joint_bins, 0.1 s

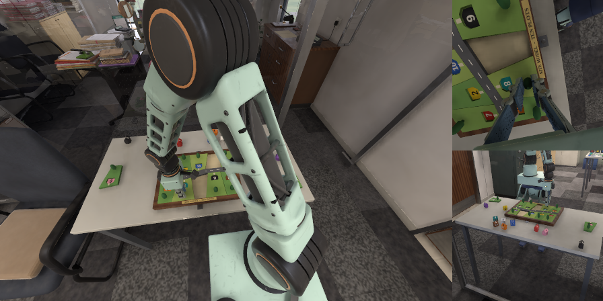R joints -36 29 10 125 -12 27 145, 308 277 779, 1 0 -100, -100 -1 -1, 18. Torso joints 281. Base. Camera -4 125 1412, 63 -8 -77, -12 -99 0

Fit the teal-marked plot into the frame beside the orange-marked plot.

128 128 128 128 128 128 128 70 128 128 128 128
